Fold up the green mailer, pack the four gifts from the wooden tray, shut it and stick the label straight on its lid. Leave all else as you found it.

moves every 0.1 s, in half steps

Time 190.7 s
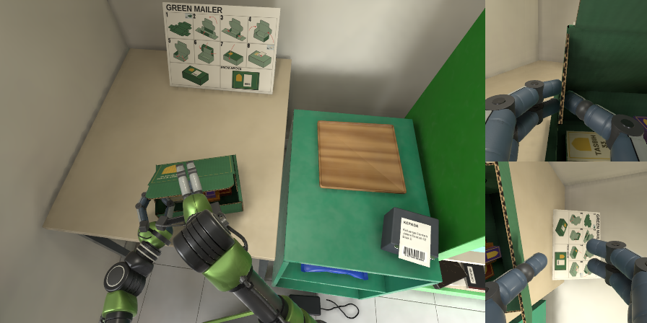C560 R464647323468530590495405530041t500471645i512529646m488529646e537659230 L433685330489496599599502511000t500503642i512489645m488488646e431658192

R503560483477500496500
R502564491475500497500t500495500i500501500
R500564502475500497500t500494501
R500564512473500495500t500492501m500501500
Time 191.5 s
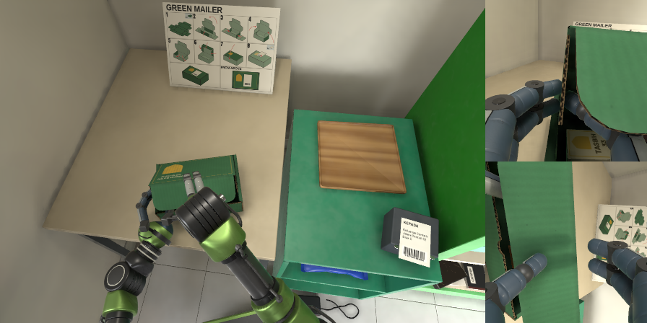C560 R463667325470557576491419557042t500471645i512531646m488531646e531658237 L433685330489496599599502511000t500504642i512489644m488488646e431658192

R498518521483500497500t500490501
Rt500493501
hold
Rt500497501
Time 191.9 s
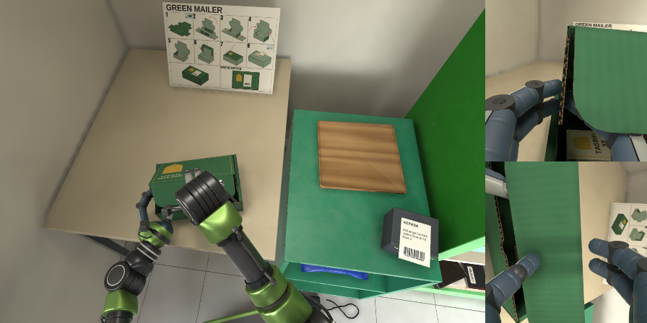C560 R463670328471565570489425565051t500463645i512531646m488531646e528657241 L433685330489496599599502511000t500504642i512489645m488488646e431658192

Rt500498501
Rt500499501 Lm500505499
Rt500500501 Lt500495498i500504499m500502500
Rt500501501 Lt500501500i500499500m500499500
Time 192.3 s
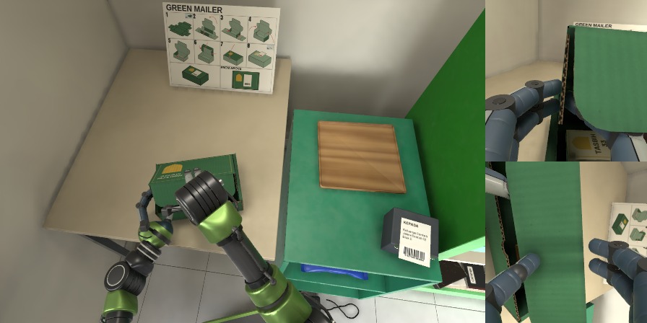C560 R463670328471565570489425565051t500463646i512531646m488531646e528657241 L433685330489496599599502511000t500504642i512489645m488488646e431658192

Rt500501501 Lt500502500i500498500m500498500
Rt500501500 Lt500503500i500497500m500497500
Rt500501500 Lt500504500i500497500m500496500
Rt500501500 Lt500510501i500494500m500495499
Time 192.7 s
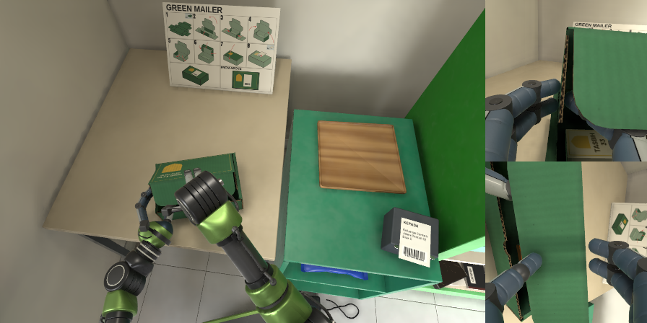C560 R463670328471565570489425565048t500466646i512531646m488531646e528657241 L433685330489496599599502511005t500507642i512486645m488485647e431658192

Rt500501500 Lt500512502i500495501m500497500
Lt500510502i500497501m500498500
Lt500506502
hold
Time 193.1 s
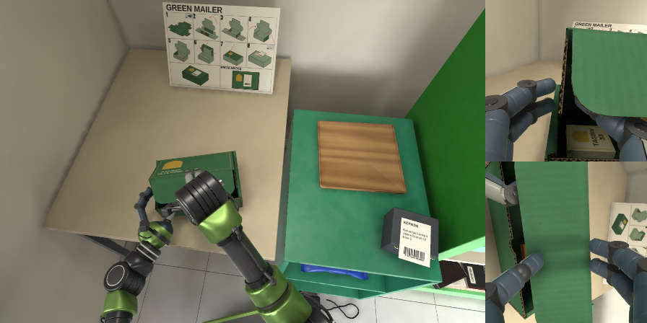C560 R463670328471565570489425565047t500468646i512531646m488531646e528657241 L433685330489496599599502511019t500518644i512481646m488482646e431658192

L503498483500498500500
L504498460498494500500
L506498427498492502500
Rt500499499 L505498405496492503500t500503500i500498500m500497500
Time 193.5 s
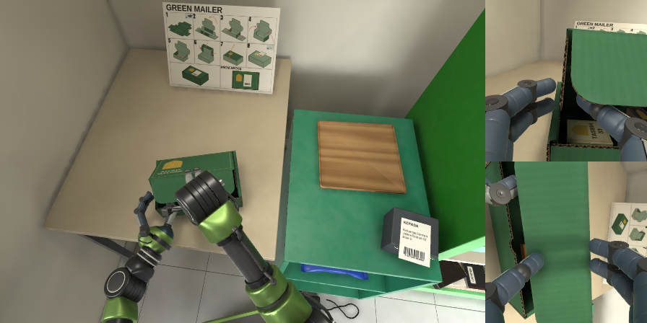C560 R463670328471565570489425565047t500468646i512531646m488531646e528657241 L433685325487497599599502513021t500520645i512481646m488482646e432657187

L484490418484496501500t500511500i500489500m500489500
L449482451469504496500t500519500i500481500m500481500
L418474490452510493500
L400476518439518492500i500489500
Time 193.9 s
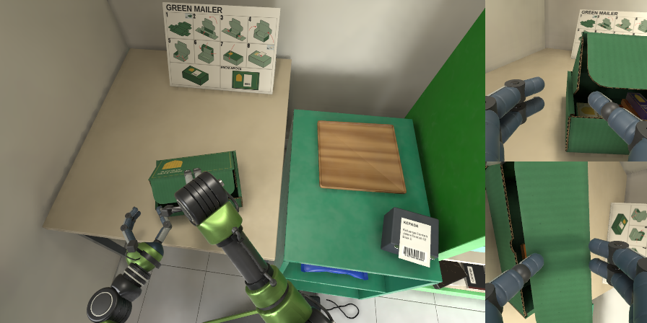C560 R463670328471565571489425565047t500468645i512531646m488531646e528657241 L427683315488511599599503512051t500535645i512467646m488467646e437654177

Rt500499501 L400476540431520491500m500495500
L419474575425518493500
L446468609422512495500
L472462636422508499500
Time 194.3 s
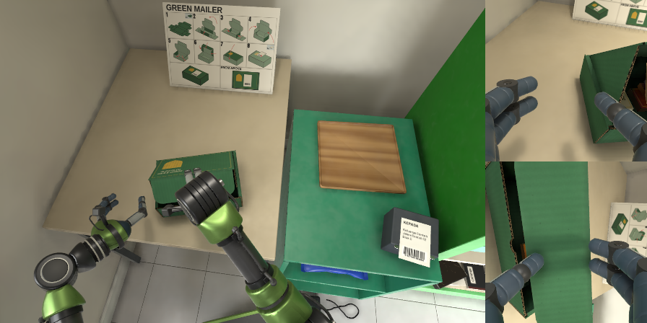C560 R463670328471565570489425565047t500468645i512531646m488531646e528657241 L414680325500549587600501500059t500539645i512462646m488462646e433658199

L491462647423504501500
L514466650425498501500
L541476643427496502500
L578496623439494502500
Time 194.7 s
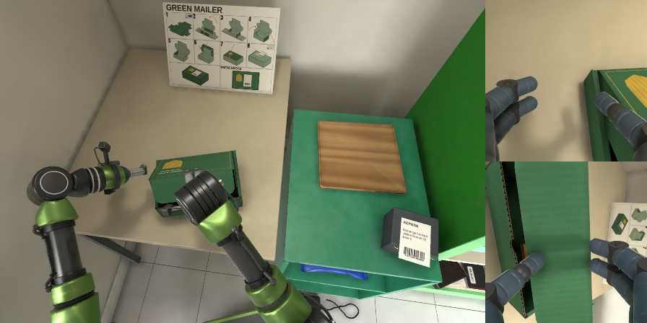C560 R463670328471565570489425565047t500468645i512531646m488531646e528657241 L414676349500581559600501499059t500539645i512462646m488462646e420653237

L607514599452496504500
L628530578464496501500
L634538567470498502500
L635544563474498501500
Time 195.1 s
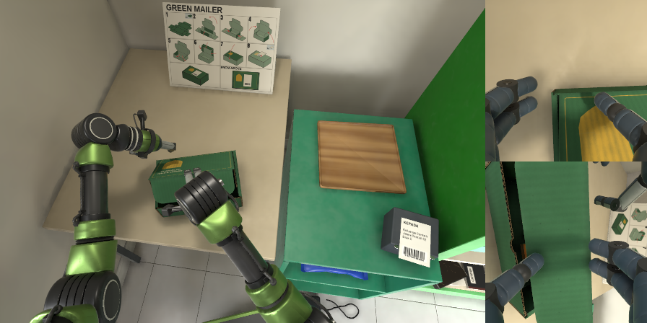C560 R463670328471565570489425565047t500468645i512531646m488531646e528658240 L432680364498593536600502501059t500539645i512462646m488462646e424642259

Rt500498500 L624554557476498501500
L594572542482498500500
Rt500498501 L559582521490500500500
L527572495
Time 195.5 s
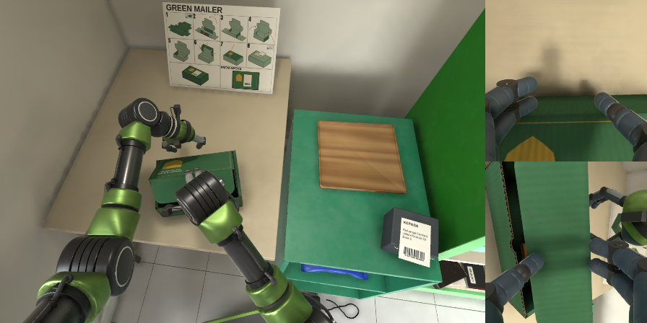C560 R463670328471565570490425565047t500467645i512531646m488531646e528658240 L449691372497597524600503502059t500539645i512462646m488462646e431631272

L512548477
L504526467
L502510471
L502504479
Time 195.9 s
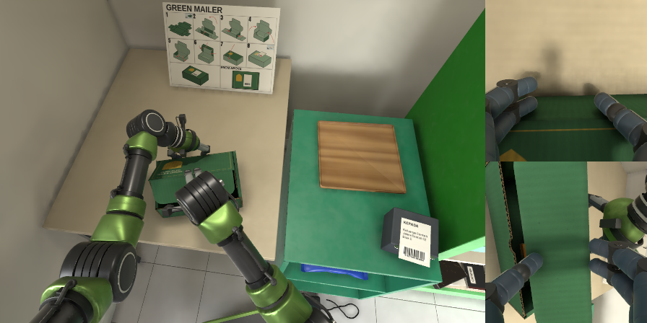C560 R463670328471565570489425565049t500466646i512531646m488531646e528658240 L451697369497597524600503501059t500539645i512462646m488462646e432634269

L501504485
Rt500501499
hold
Rt500502499 Lt500501500
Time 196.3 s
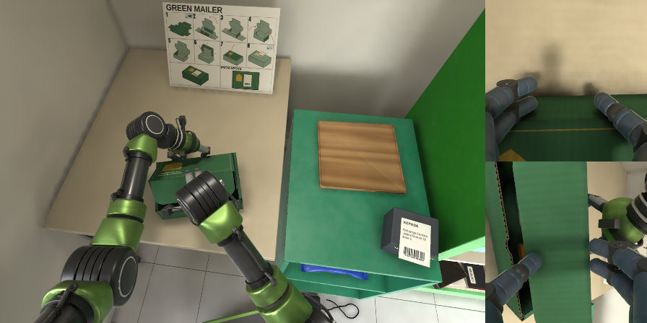C560 R463670328471565570489425565049t500466646i512531646m488531646e528658240 L451697368497597524600503502059t500538645i512462646m488462646e432635268

Lt500501501
R500500502t500502500
R503502505500500500500 L497504496500498500500t500501501
R508506509t500502500 L496504499
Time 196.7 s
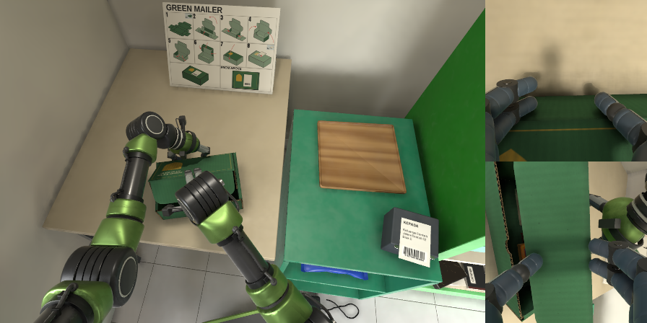C560 R463670328471565570489425565048t500466645i512531646m488531646e528658240 L451696368497597524600502502059t500539646i512462646m488462646e432635268

R511512514498500500500 L492504500500496500500t500501500
R513518516 L492504502500496500500
R509524516496502499500
R505526513496502499500 Lm500499501
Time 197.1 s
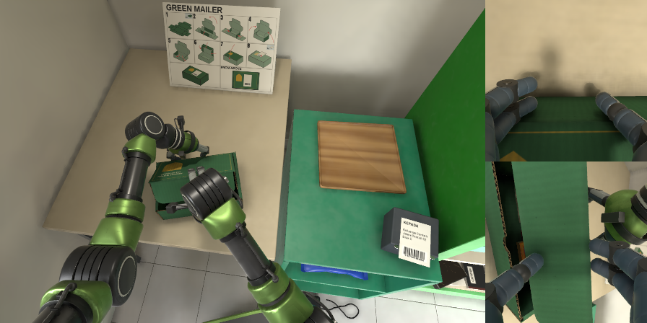C560 R465673330471566569489426566048t500467645i512532646m488533646e528657241 L450697368497597524600502504061t500540646i512462646m488462646e432635268

R500526512496500499500 L498500498
R498526513496500499500
R499522515t500505499i500496499m500496499
R497522517t500509498i500492499m500492499 Lt500499499
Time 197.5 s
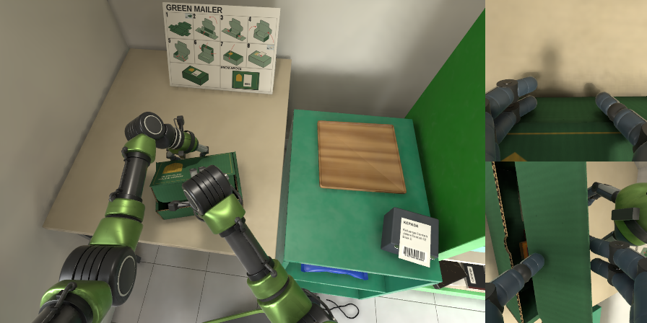C560 R465677332472568567489428569046t500469645i512532646m488532646e527657242 L450697369497597524600502504061t500540646i512462646m488462647e432635268

R497522515500500500500t500514497i500488498m500488498 Lm500500499
R498526513498500500500t500511498i500491499m500491499
R499526506
R500526500496500499500t500507499i500494500m500494500
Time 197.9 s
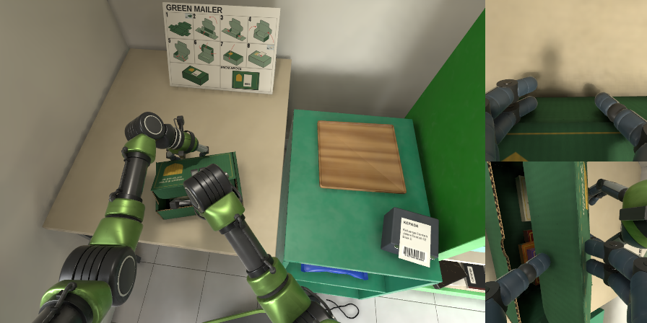C560 R464680334471569567489428569034t500475644i512526645m488527645e527657243 L450697369497597524600502504060t500539645i512462646m488462647e432635268

R501524496496500499500t500505500i500496500m500495500
R502522491496500499500t500503500i500498500m500497500
R503516483494500499500t500501500i500500499m500499500
R503510475494500499500t500500499i500502500m500501500 Lt500500501
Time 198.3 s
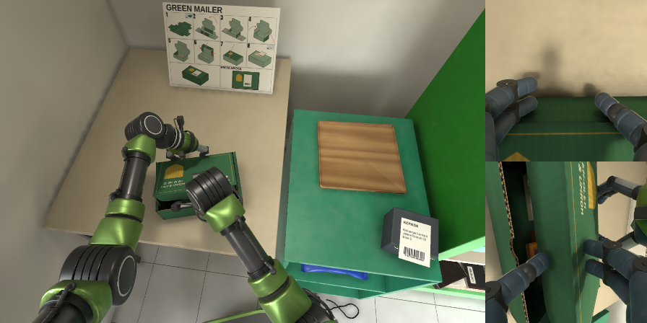C560 R465684332472570565489430571035t500474645i512526646m488527646e528657242 L450697369497597524600502504060t500539645i512462646m488462646e432635268

R506504468494500499500t500499499i500502500m500502500
R505502462494500499500t500501499i500499500m500498499
R507506462494500499500t500500499i500499499m500498499
R505514464494500499500t500496500i500503499m500501499
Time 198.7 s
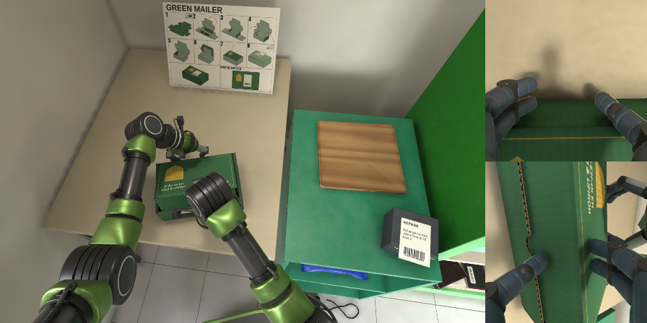C560 R465684328472573563488432573042t500472644i512530646m488532646e529658240 L450697369497597524600502504060t500539646i512462646m488462646e432635268

R504522471t500491501i500506500m500505500
R503530475i500507500m500505500
R502534481502500500500i500505501m500503500
R503538485504500499500
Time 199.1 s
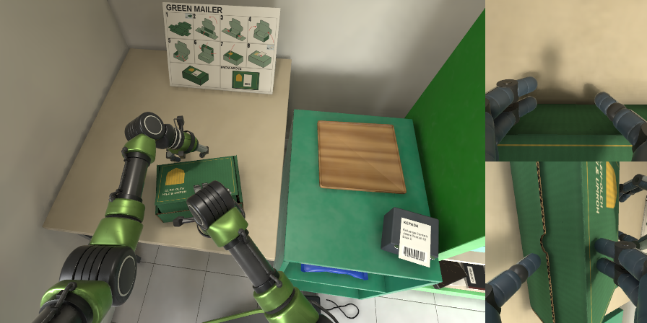C560 R466688323472574561488434574057t500465645i512537646m488539646e532658236 L450697369497597524600502504060t500539646i512462646m488462646e432635268

R502540487504500501500m500499501
R502540489504500501500m500497501
R501536494504500501500i500499501m500496501
R501530496i500498500m500495500
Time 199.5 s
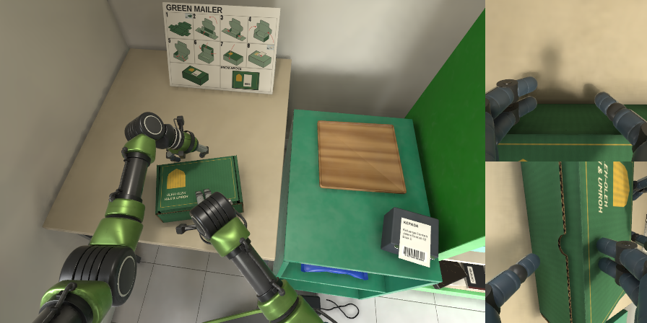C560 R466695321472572564489432572060t500464645i512539647m488541647e534659233 L450697368497597524600502504060t500539646i512462646m488462646e432635268

R500524498504500499500i500497500m500494500
R500520498m500494500
Rm500493500
R502506498
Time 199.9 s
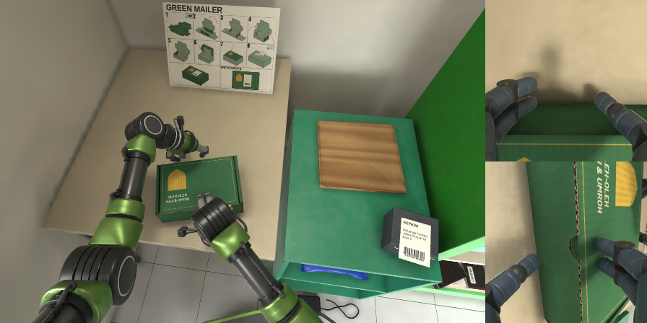C560 R466699321473571565488431571058t500464645i512537647m488540647e535659232 L450697369497597524600502504060t500539646i512462646m488462646e432635268

Rm500493499
Rm500492499
hold
Rm500491499
hold
Rm500490499
R502494498502500502500 L500488500t500491499i500508500m500508500
R501482496507500503500 L499470504t500488499i500512500m500512500
R507462493515500503500t500508501i500492500m500498500 L498446511t500488500i500512500m500512500
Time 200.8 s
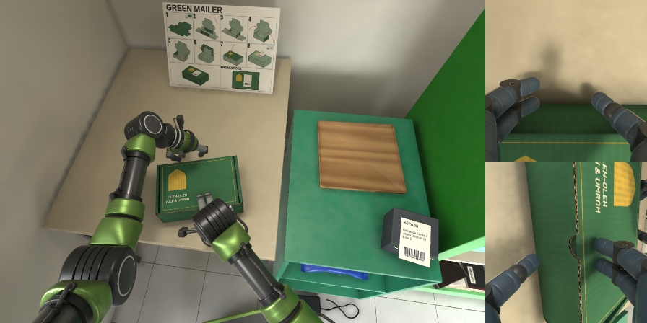C560 R466698321472570566489429570055t500464645i512537647m488535647e535659231 L450696369497597524600502504049t500533645i512467647m488467647e432635268

R518444488527500505500t500512500i500488500m500504500 L495424513t500488500i500512500m500512500
R534432485538500505500t500512500i500488500 L482408510t500498500i500502500m500501500
R545428481544500505500t500504500m500499500 L464396501t500493498i500506499m500506499
R549430480542500506500t500503499i500498499m500491499 L450398496t500499500i500501500m500501500
